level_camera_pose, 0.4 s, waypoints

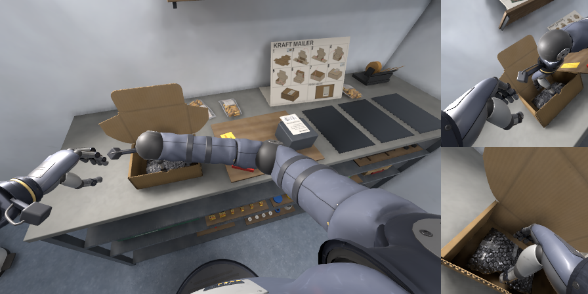R -208 522 375, 0 100 0, -23 0 97, 87, tips 15 -5 125, 21 97 126, 4 97 125, -13 98 121, -28 101 104. L -323 395 248, 21 89 40, -6 42 -91, 29, tips 15 -24 124, 21 -68 126, 4 -69 125, -12 -70 122, -28 -72 109. Base. Head -16 50. Camera 1396, 0 77 64, 100 0 0
R448631344500600500477500597087t500500500i500500500m500500500r500500500l500500500 L419599312521589540494542409029t500500500i500500500m500500500r500500500l500500500 B500500500 E500500

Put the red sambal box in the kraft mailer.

R464617343500600500487500599078t500505500i500497499m500496500r500496500l500494503 L419599312520589540494542409029i501500500r500499500l500499500
